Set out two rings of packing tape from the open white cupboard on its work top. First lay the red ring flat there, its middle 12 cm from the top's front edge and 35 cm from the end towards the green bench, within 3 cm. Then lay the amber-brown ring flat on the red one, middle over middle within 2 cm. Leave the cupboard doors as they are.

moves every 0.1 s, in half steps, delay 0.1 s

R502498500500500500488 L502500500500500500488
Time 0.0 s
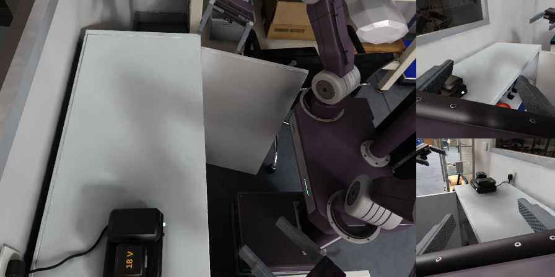C559 R524658421465521409408473529110e585617439 L543655286435514575574536557110e606609282

R501502496502502498500 L501502504500500498500
R502508488505502495476 L497508510497498492476
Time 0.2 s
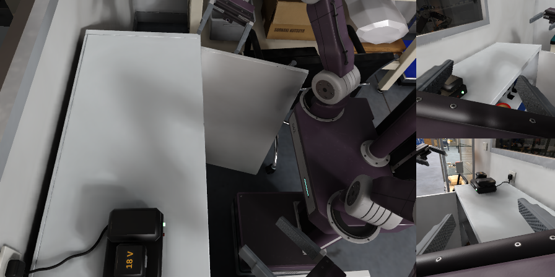C559 R524658421465521409408474530098e585617439 L543655286435514575574535557110e607609282

R505514475509504489500 L495516523496498484500
R507522465512508484488 L495522535495496478488
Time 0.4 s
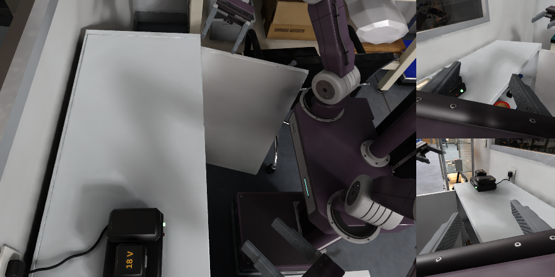C559 R524659419464524410408475530086e586616438 L542657287435517574575533557086e607608283

R510528456517512479500 L492530544492494473500
R511534450521514477488 L491536550490492469488
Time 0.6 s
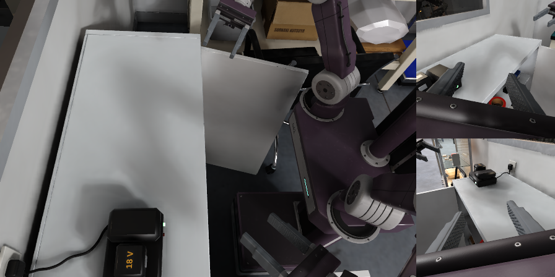C559 R525662415463531412408480532074e588614434 L541659291436524573576528558074e607606287

R513536448523514477500 L491538552487492467500
R513538446523514477494 L491540554485492468494
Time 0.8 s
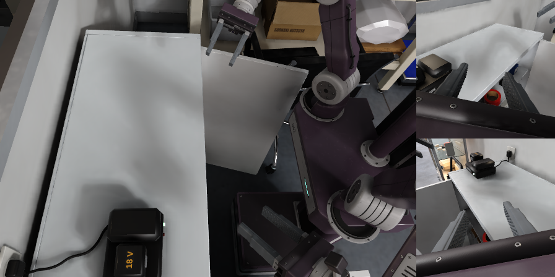C559 R526666410461540417408485536062e591610428 L540663297437534570578521559062e608604293

R512538444523516477500 L492540556485492468500
R514538443523516477500 L492542558483492468500
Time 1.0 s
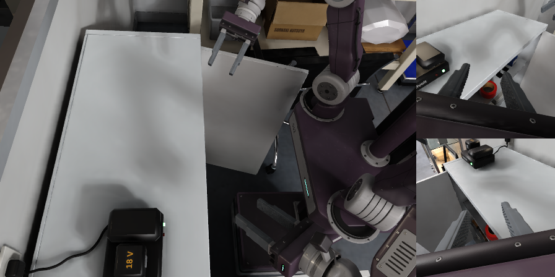C559 R527670404461550423409490540056e595606422 L539668303440545566578515560056e610603299

R514538443523516477500 L492544560481492468500
R516540443523516479500 L492544562481492468500
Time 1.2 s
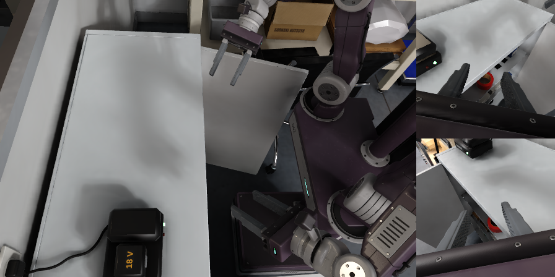C559 R528674398461559430411494545056e600604415 L538673309444555562578510562056e613602305

R516542441523516479500 L492546562482492470500
R518542439524516481500 L493546564480492471500
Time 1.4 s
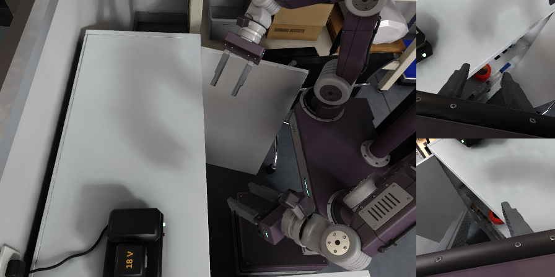C559 R530678392462568437413497549056e604602410 L537677315449565556577505563056e616602309

R516538443522516483500 L492542560480494474500
R515534451518516485500 L493536551481494480500
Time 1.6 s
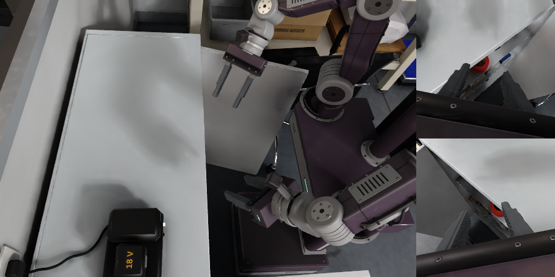C559 R531683385464576446416499554056e608602406 L536683322455574550576502565056e618601311

R511526464514512488500 L496528541486496486500
R509518475509508491500 L496520529490496489500
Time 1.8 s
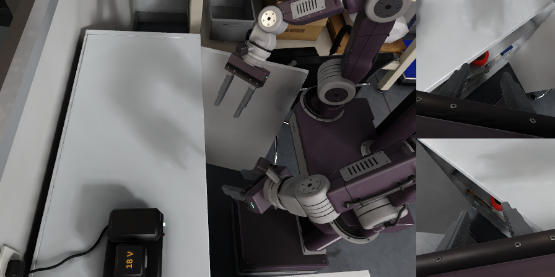C559 R533687381465581453419499559056e612601405 L536686327459580544575501566056e618601311

R504508485505504495500 L498510516495498493500
hold
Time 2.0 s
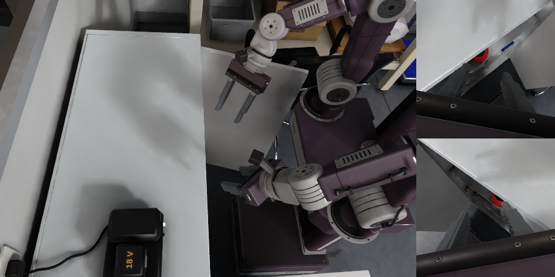C559 R533688379466583456421500561056e612601404 L535688330462583541574501567056e617601310

hold
hold
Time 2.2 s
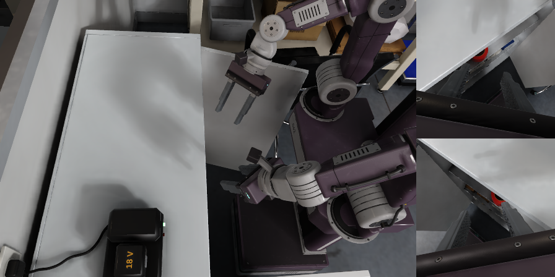C559 R533688378466583456421500561056e613601404 L535688330463583541574500567056e617601310

L500500500
R500500500
R500504500 L500504500
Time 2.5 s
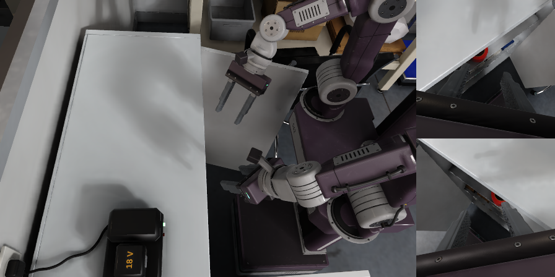C559 R533688378466583456421500561056e612601404 L535688330463583541574500567056e616601310

R500510500e500512500 L500510500e500510500
R500518500e502520500 L500518500e502520500
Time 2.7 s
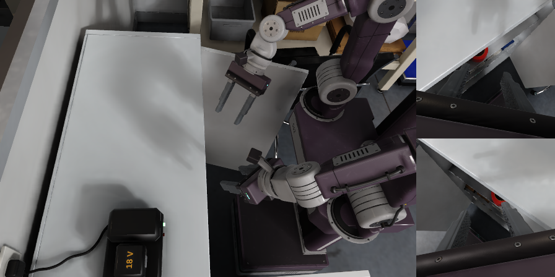C559 R533689378466583456421500561056e612601404 L535689330463583541574500567056e616601310

R502526500e502530500 L500524500e502530500
R502532500e502534500 L500530500e502534500
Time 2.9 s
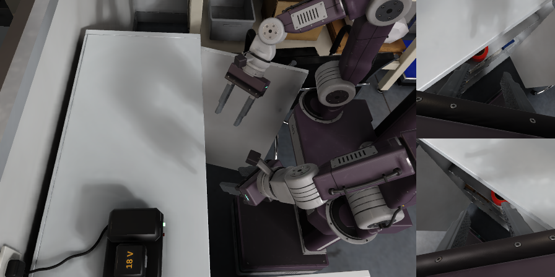C559 R533691378466583456421500561056e612604404 L535691330463583541574500567056e616604310

R500538500e500540500 L502538500e500540500
R500544500e498542500 L502546500e498542500
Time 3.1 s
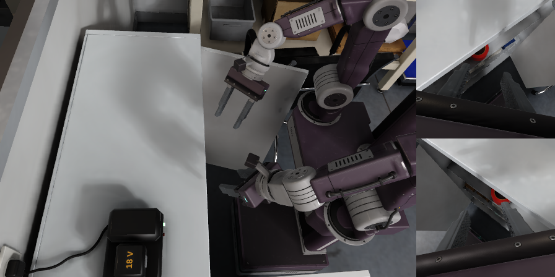C559 R534695378466583456421500561056e612607404 L535695330463583541574500567056e616607310

R500550500e494542501 L500552500e496542499
R500552500e494542501 L500550500e494542499
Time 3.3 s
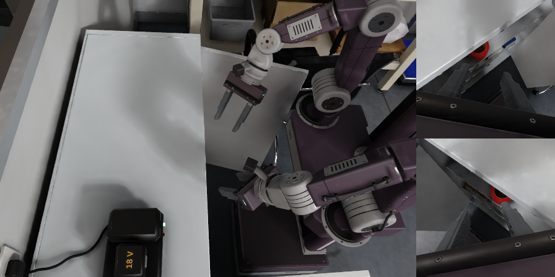C559 R533700378466583456421500561056e612611404 L535700330462583541574501567056e616611310

R500546500e498542500 L500544502e498542500
R502542500e500542500 L500544500e500542500
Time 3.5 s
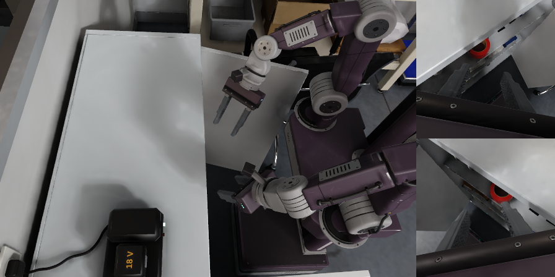C559 R533706378466583456421500561056e611616404 L535705330462583541574500567056e615616310

R502542500e500542500 L502542500e500542500
R502540500e500542500 L502540500e502542500
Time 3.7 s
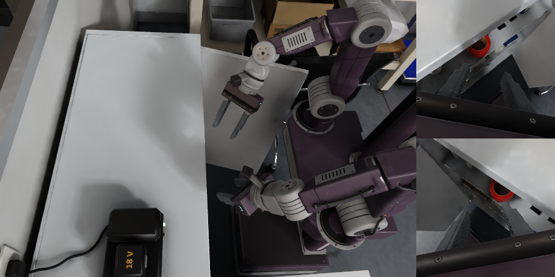C559 R533710378466583456421500561056e611620404 L535710330462583541574500567056e615620310

R500540500e500542500 L500540500e502542500
R500542500e500542500 L500542500e500542500
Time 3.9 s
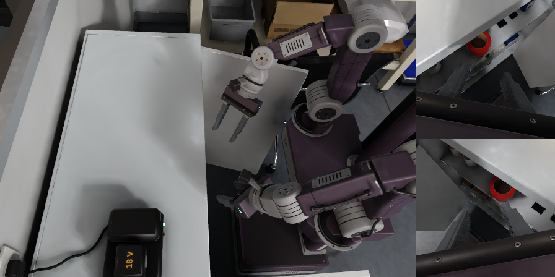C559 R533714378466583456421500561056e611625404 L535714330462583541574500567056e615625310

R500542500e500542500 L500542500e500542500
R500538500e502542500 L500540500e502542500
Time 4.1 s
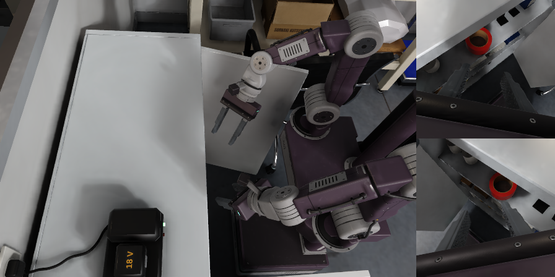C559 R533719378466583456421500561056e611629404 L535719330462583541574500567056e615629310

R500540500e500542500 L502542500e500542500
R502542500e500542500 L502540500e500542500
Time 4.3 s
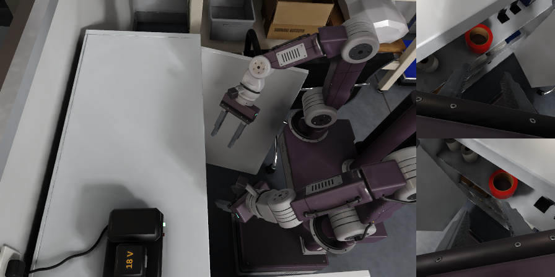C559 R533723378466583456421500561056e611634404 L535723330462583541574500567056e615634310

R502542500e500542500 L500540500e500542500
R500538500e502542500 L500540500e500542500
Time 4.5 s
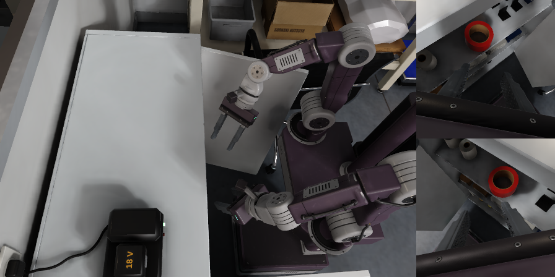C559 R533728378466583456421500561056e611638404 L535728330463583541574500567056e615638310

R500538500e500542500 L500540500e500542500
R500540500e500542500 L500538500e502542500
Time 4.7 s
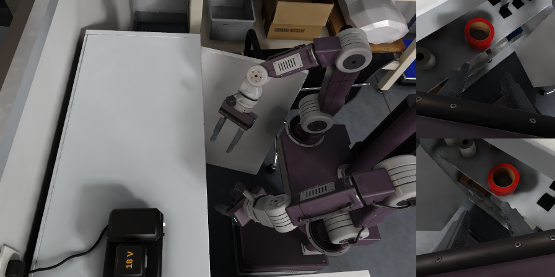C559 R533732378466583456421500561056e611642404 L535732330463583541574500567056e615642310

R500544500e498542500 L500542500e500542500
R500544500e500542500 L502544500e500542500
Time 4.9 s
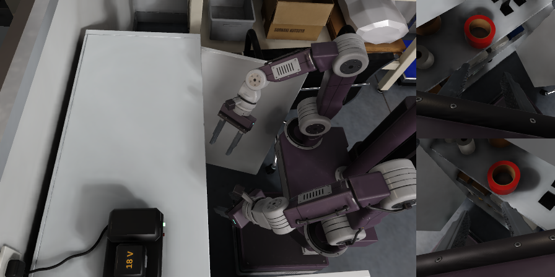C559 R533736378466583456421500561056e611647404 L535736330462583541574501567056e615647310

R502540500e502542500 L502542500e500542500
R502538500e502542500 L500538500e502542500
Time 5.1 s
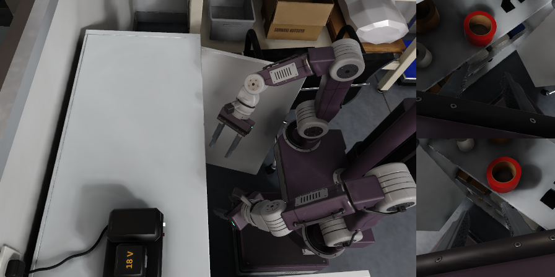C559 R533741378466583456421500561056e611651405 L535741330463583541574500567056e615651310

R500542500e500542500 L500540500e500542500
R500542500e500542500 L500540500e500542500
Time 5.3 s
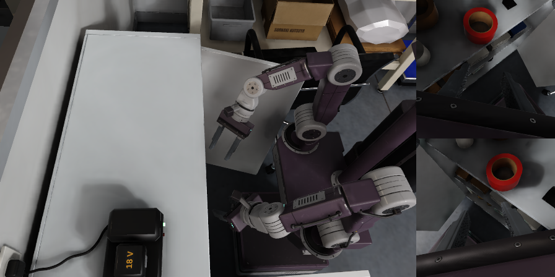C559 R534745378466583456421500561056e612656404 L535745330462583541574500567056e615656310

R500542500e500542500 L500542500e500542500
R500542500e500542500 L500542500e500542500
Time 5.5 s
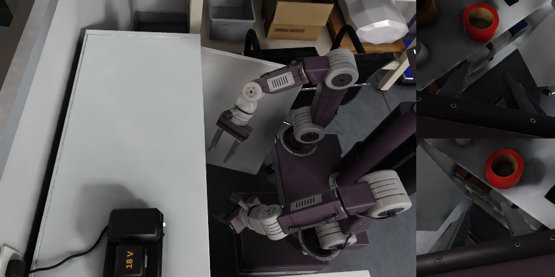C559 R533750378466583456421500561056e611660404 L535750330463583541574500567056e615660310

R500540500e502542500 L502540500e500542500
R502538500e502542500 L502540500e502542500
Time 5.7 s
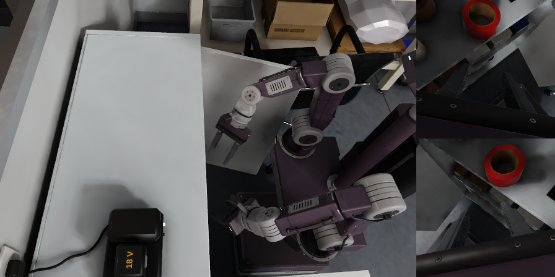C559 R533754378466583456421500561056e611664404 L535754330463583541574500567056e615664310

R502540500e500542500 L500542500e500542500
R500540500e500542500 L500542500e500542500
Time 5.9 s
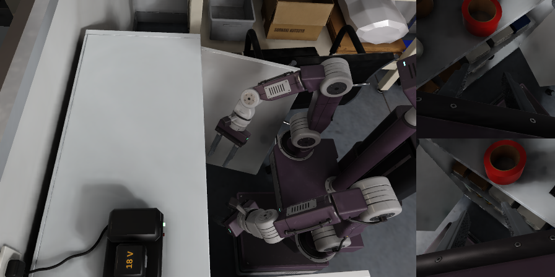C559 R533758378466583456421500561056e612669404 L535758330462583541574500567056e616669310

R500540500e500542500 L500540500e500542500
R500542500e500542500 L500540500e500542500
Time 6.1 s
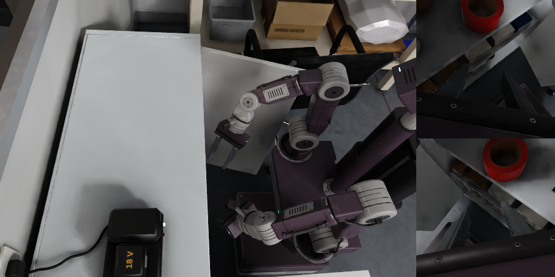C559 R533763378466583456421500561056e612673404 L535763330463583541574500567056e615673310

R500542500e500542500 L500540500e500542500
R500542500e500542500 L500542500e500542500
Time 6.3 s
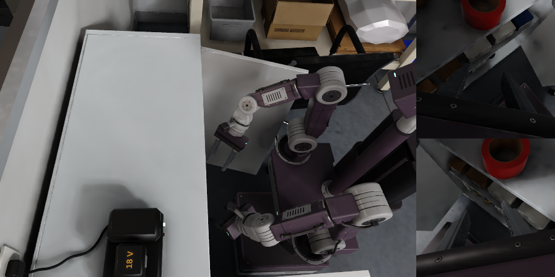C559 R533767378466583456421500561056e612678404 L535767330463583541574500567056e615678310

R500540500e502542500 L500540500e502542500
R502536500e504542499 L502536500e504542501
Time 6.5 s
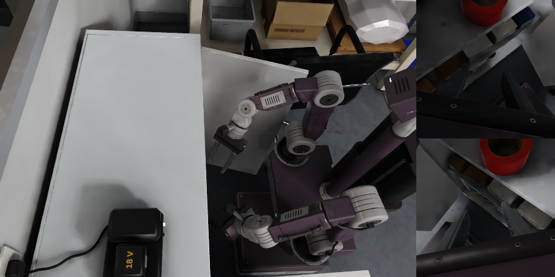C559 R533773378466583456421500561056e611684404 L535773330463583541574500567056e615684310

R502528500e508542499 L502528500e506542501
R500522500e504532499 L500522500e504532501
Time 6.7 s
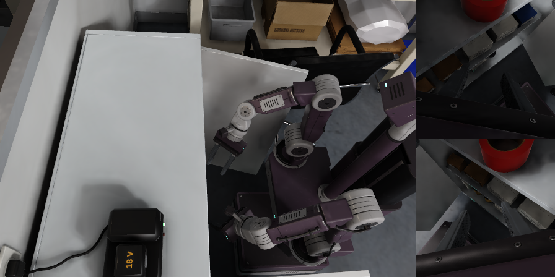C559 R534775378466583456421500561056e612687404 L536775330463583541574500567056e616687310

R498514500e500518500 L500514500e500518500
R500506500e498506500 L500508500e498506500
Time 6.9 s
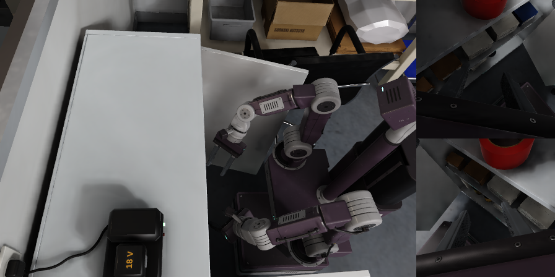C559 R533777378466583456421500561056e613690404 L535777330463583541574500567056e616690310

hold
L500500500
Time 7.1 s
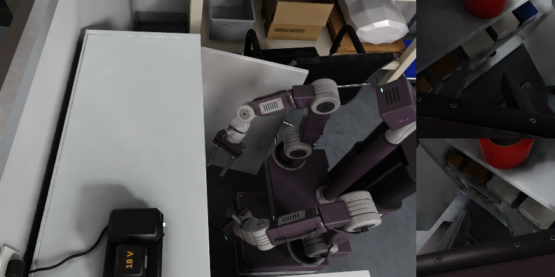C559 R533778378466583456421500561056e612691404 L535778330463583541574500567056e616691310

hold
hold
R488496498498504502500 L486496500502498502500
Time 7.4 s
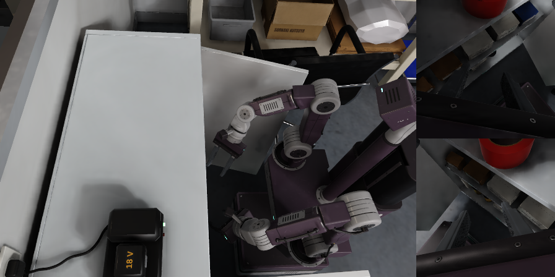C559 R534778378466583456421500561056e613691404 L535778330463583541574500567056e616691310

R475490495495506505500 L467492498505496505500
R456482490491510507500 L443486496509494509500
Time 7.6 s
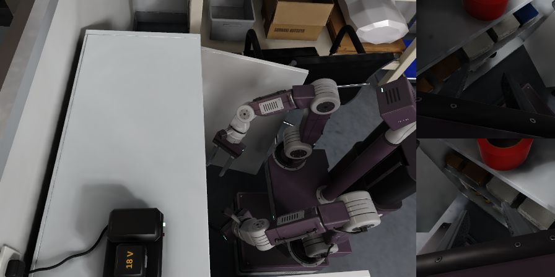C559 R532777378464582456422499562056e612691404 L533777330461583541573500568056e616691310

R441474484487516510500 L422480493512490512500
R422466478484520512500 L406474489514488516500
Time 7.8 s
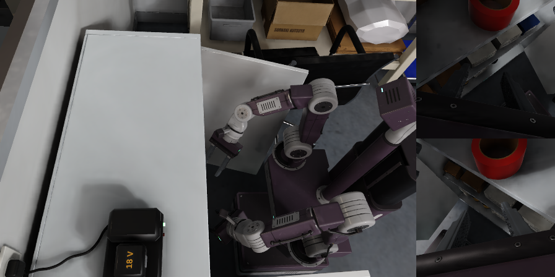C559 R527775377460580455424500565056e611691405 L527776330458580543572500570056e612691310

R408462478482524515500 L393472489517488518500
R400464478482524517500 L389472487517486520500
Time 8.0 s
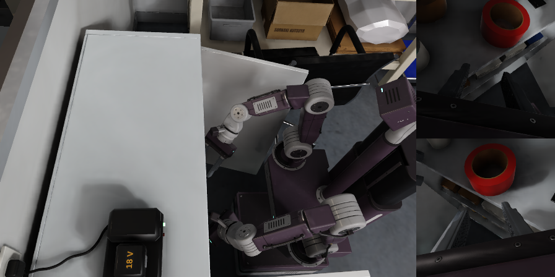C559 R518772374454575453430500571056e608691405 L517773329452575545569500573056e606692309

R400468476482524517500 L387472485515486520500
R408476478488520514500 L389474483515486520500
